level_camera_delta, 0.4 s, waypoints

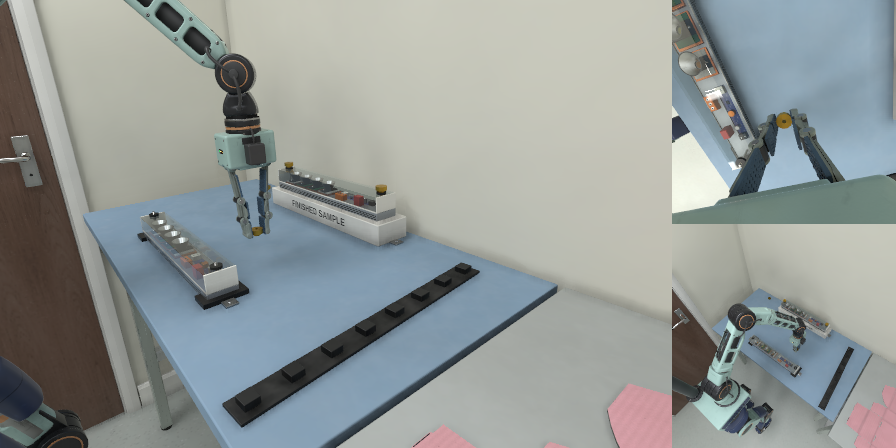R -171 271 756, 1 100 0, 82 -1 58, 24. Base. Camera 355, -2 34 94, 100 4 0

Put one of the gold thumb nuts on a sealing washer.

R394486567500449501491 B500500500
